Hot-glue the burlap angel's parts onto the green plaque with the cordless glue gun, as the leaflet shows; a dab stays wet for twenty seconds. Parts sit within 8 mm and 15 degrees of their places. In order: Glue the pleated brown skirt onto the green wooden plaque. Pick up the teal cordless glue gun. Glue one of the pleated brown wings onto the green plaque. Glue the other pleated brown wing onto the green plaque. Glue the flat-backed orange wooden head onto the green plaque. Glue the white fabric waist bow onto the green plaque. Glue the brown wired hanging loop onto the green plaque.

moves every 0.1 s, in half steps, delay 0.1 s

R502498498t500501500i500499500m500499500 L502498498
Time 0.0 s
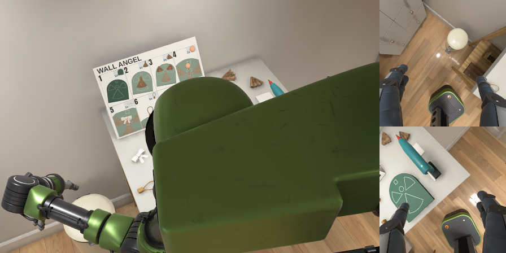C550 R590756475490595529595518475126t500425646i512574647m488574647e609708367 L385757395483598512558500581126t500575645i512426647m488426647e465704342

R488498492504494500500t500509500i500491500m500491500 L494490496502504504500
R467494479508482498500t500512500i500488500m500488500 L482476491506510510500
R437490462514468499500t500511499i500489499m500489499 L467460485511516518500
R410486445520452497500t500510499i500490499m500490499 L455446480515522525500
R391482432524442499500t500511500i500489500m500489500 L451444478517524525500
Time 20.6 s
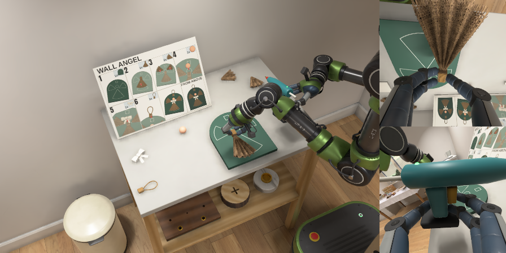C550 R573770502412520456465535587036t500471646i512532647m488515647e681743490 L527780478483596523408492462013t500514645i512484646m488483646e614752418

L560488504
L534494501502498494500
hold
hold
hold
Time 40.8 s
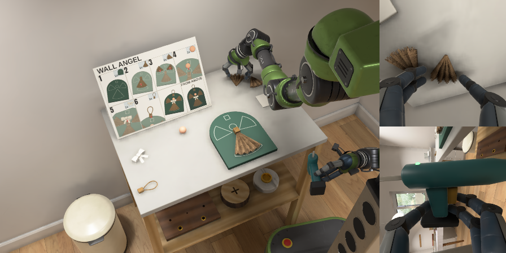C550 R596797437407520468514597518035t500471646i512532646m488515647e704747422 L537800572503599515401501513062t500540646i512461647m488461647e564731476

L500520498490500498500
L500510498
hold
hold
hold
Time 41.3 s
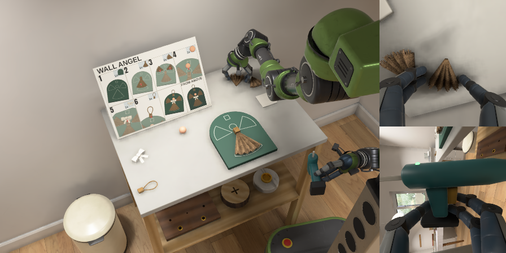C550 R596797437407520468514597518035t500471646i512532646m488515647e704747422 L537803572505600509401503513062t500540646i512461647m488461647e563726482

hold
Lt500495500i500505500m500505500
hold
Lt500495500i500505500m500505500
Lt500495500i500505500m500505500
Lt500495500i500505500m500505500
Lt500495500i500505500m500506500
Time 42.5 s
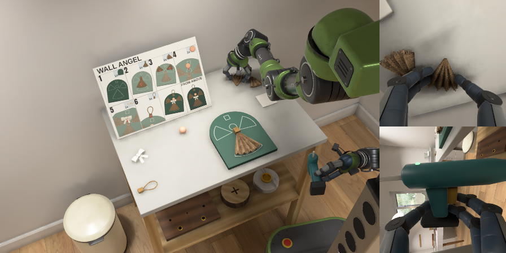C550 R596797437407520468514597518035t500471646i512532646m488515647e704747422 L537803572505600509401503513043t500532645i512474647m488469647e563726482

Lt500501501i500505500
Li500505500
Li500505500
Li500505500
Li500506500
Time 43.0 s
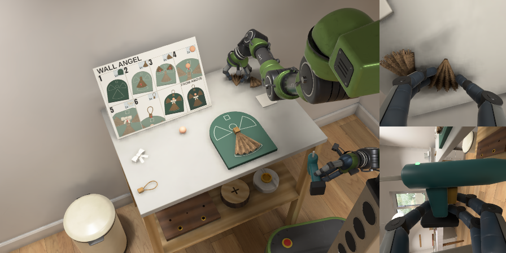C550 R596797437407520468514597518035t500471646i512532646m488515647e704747422 L537803572505600509401503513041t500533646i512481647m488469646e563726482

Lt500496499i500502499m500502500
Lt500493498i500502498m500504499
Lt500494499i500501499m500503500
Li500503499m500503500
Lt500496499i500504499m500504499
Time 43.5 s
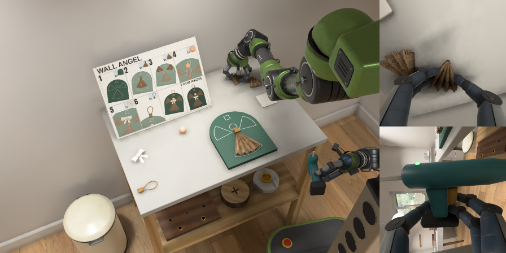C550 R596797437407520468514597518035t500471646i512532646m488515647e704747422 L537803572505600509401503513036t500530645i512483646m488470646e563726482

Lt500495499i500505499m500505499
hold
Lt500495499
Lt500494499i500505498m500505499
R494486498500498500500i500493500m500489496 L500486498
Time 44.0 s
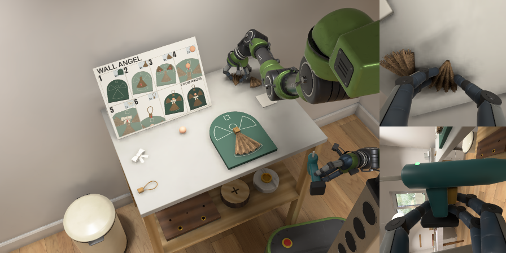C550 R596797437407520468514597518035t500471646i512532646m488515647e704747422 L537803572505600509401503513034t500529645i512485646m488471646e563726482

R484462497500494502500 L500464496
R472428499502490504500 L488442496498492498500
R458396500504484506500 L466430491494478494500t500494499i500505499
R444374508512480510500 L440428486488464488500
R429368521519476517500 L423432483485454485500
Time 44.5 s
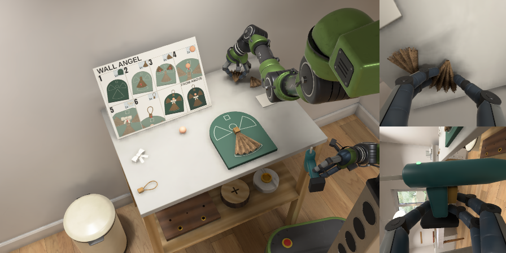C550 R592789437409519464512597519036t500471646i512532647m488515647e705747422 L535797572505600508401504509033t500529645i512485646m488472646e563727481

R414382543529474519500 L421440483483456483500t500494499i500506498m500505499
R399410568533474519500 L431450483485462485500
R392442592533478517500 L450464486486474487500
R390470610528482513500 Lt500493499i500507498m500505499
R391488618522490507500 L490488494
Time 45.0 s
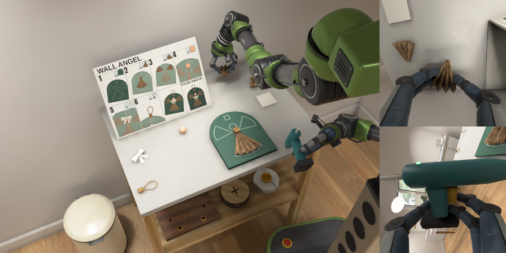C550 R575768446414516452497593537036t500471646i512532647m488515647e690751431 L522786569514599501403514482032t500528645i512485646m488473646e553717488

R393498622514496501500 Lm500506499
R397506620506502496500 Li500507498
R400510614498506492500
R412516599494508490500
R429520577492510490500
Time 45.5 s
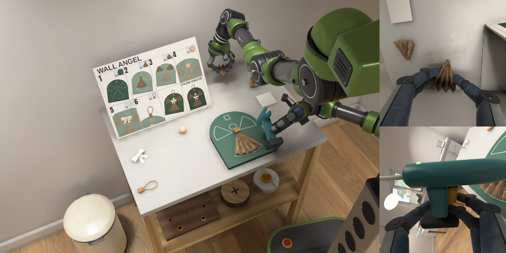C550 R554768469416519450494590544036t500471646i512532647m488515647e664749451 L520785568515599499403515479030t500528645i512486646m488474646e552715489

R452520550494508492500
R475514525 Lt500492498i500507498
hold
hold
hold
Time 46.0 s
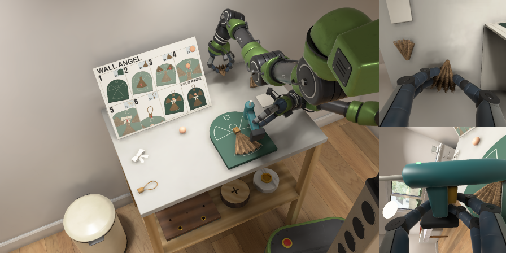C550 R544772480414521453500591541036t500471646i512532647m488515647e653745461 L520785568515599499403515479029t500527645i512487647m488475646e552716489

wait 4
R504496498
hold
hold
hold
R504508500
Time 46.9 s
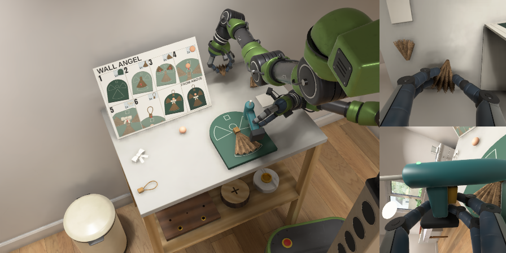C550 R544772480414522453501591541036t500471646i512532647m488515647e654745461 L520785568515599499403515479028t500526645i512487647m488475646e552715489

R504520500
R504526502502500500500 L504496498
R504524502 Li500508497m500505499
hold
hold
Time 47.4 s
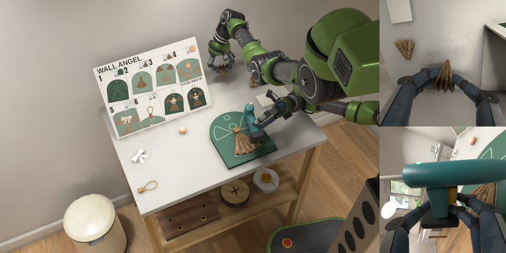C550 R544776480414522453501591541036t500471646i512532647m488515647e652744462 L520785568515599499403515479027t500526645i512487646m488476646e552715489

hold
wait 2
Rt500516495i500486496m500485493
R502498498t500526490i500477493m500477489
Rt500531486i500473491m500473486
Rt500530487i500477493m500471485
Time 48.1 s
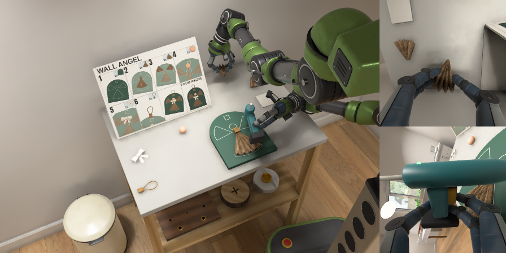C550 R544776481414522453501591541031t500473644i512528646m488516647e652744462 L520785568515599499403515479027t500526645i512488646m488477646e552715489

Rt500529488i500481494m500470485
Rt500528489
Rm500469484
hold
Rt500525490i500483495m500474488
Rt500519494i500488497m500478491
Rt500515496i500492498m500481492
Rt500512497i500493498m500483493
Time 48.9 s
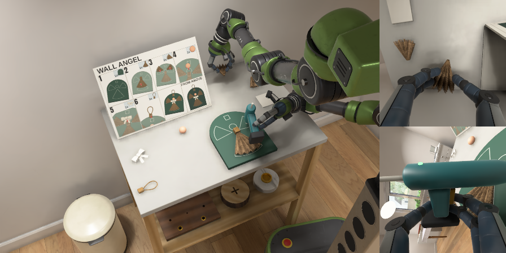C550 R544776481414522453501591541030t500474644i512527646m488516647e652744462 L520785568515599499403515479027t500526645i512488646m488477646e552715489

R504494498t500511498i500493498m500485494
R512476500506500502500t500509498
R528458507512502506500t500509498m500487495
R567456525522504513500t500509499i500492499
R606466542529510515500t500508499
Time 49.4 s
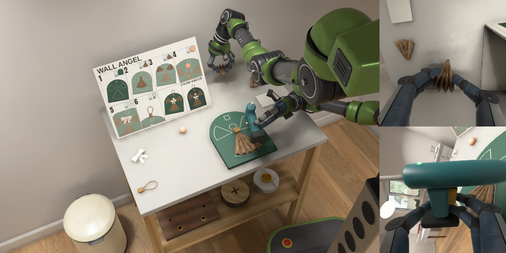C550 R546773481414522454499590544034t500472645i512530646m488516647e656746460 L520785569516599499403515479026t500526645i512488646m488477646e552715489

R638484555530516513500i500493499m500487495
R652496564526524509500
R650502568518528505500m500488496
R641504569512528500500t500508498 L502498494500500502500
R620502561508524498500 L507506482502506508500
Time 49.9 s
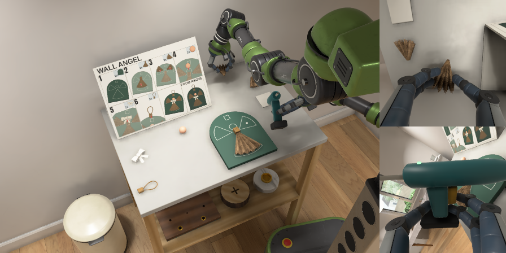C550 R569771492408523468500581558035t500471646i512531647m488515647e670750452 L521785569515599499403515479026t500526645i512488646m488477646e552715490

R594502548506520496500 L513514466501514514500
R559500530m500489496 L524518441503524522500
L533516417507532528500
R512498504 L540510393511538530500
L543504374515544531500
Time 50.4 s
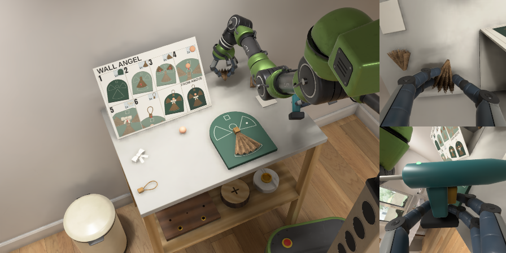C550 R586771501405525480508579561035t500471646i512531647m488515647e676751446 L523787562506600500401506489026t500526645i512488646m488477646e557728479

L543496358517552525500
L546492344519558517500
L546490336520566509500
L546492334518570503500
L546494336514570499500
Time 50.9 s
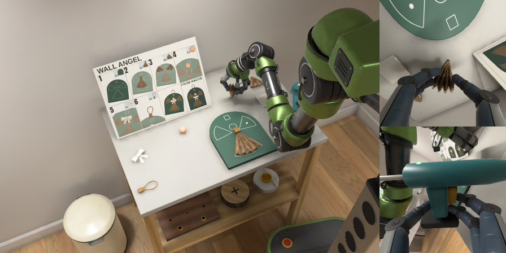C550 R587771502405526480509579561035t500471646i512531647m488515647e677751447 L531787536493599512403490523026t500526645i512488646m488477646e568749441

L544498346510566496500
L537504371508554496500
L530508401504540496500
L518508441502524498500
L511504468
